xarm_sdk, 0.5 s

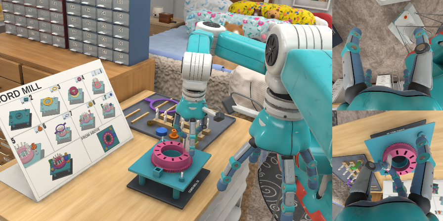R 353 -257 889, -2 -14 -99, 100 -5 -1, 7, tips 0 -9 122, 76 0 122, 0 11 122, -76 0 122. L 304 160 1045, 0 0 -100, 0 -100 0, 126, tips 0 73 123, 73 0 123, 0 -73 123, -73 0 123. Base. Camera 520 581 1380, -10 -89 -44, -99 9 5
right.set_servo_cartesian([353.1, -256.9, 888.9, -179.5, 7.9, 87.1])
right.set_gripper_position(46)
right.move_thumb(0.0, -8.8, 122.2)
right.move_index(76.2, 0.0, 121.7)
right.move_middle(0.0, 11.4, 122.0)
right.move_ring(-76.3, 0.0, 121.7)
left.set_servo_cartesian([303.7, 159.9, 1044.7, -180.0, 0.1, 0.0])
left.set_gripper_position(850)
left.move_thumb(0.0, 72.7, 123.1)
left.move_index(72.8, 0.0, 123.1)
left.move_middle(0.0, -72.8, 123.1)
left.move_ring(-72.8, 0.0, 123.1)
base.move(0.0, 0.0, 0.0)

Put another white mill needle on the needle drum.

right.set_servo_cartesian([352.7, -257.1, 868.2, -179.5, 7.9, 87.2])
right.set_gripper_position(0)
right.move_thumb(0.0, 1.3, 116.1)
right.move_index(75.8, 0.0, 121.8)
right.move_middle(0.0, -3.0, 113.6)
right.move_ring(-76.2, 0.0, 121.7)
left.set_servo_cartesian([303.5, 160.0, 1044.8, -180.0, 0.0, 0.0])
